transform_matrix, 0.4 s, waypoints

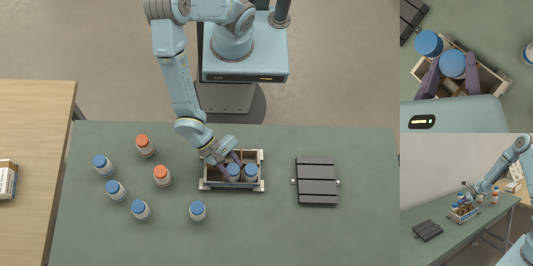R 602 -15 101, 58 59 -56, 71 -70 0, 39. Camera 941 -65 1194, -39 -3 -92, -4 100 -2
matrix: 0.392 0.712 0.583 0.602 0.398 -0.703 0.589 -0.015 0.829 0.002 -0.559 0.101; gripper: 0.039

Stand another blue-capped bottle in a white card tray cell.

matrix: 0.396 0.706 0.587 0.602 0.387 -0.708 0.591 -0.015 0.833 -0.007 -0.553 0.100; gripper: 0.049
